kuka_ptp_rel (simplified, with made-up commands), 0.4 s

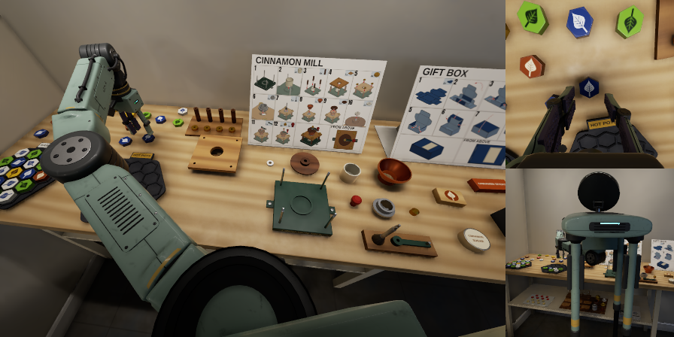R joints -46 95 86 43 -90 -96 29, 854 291 59, 0 0 -100, -43 -90 0, 50. Torso joints 616. Base. Head -10 52. Camera 230 -13 539, 61 -11 -79, -17 -98 0

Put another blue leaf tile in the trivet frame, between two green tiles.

PTP_REL {A1 1.19, A2 -0.46, A3 -0.07, A4 -1.86, A5 0.27, A6 0.28, A7 -1.14}
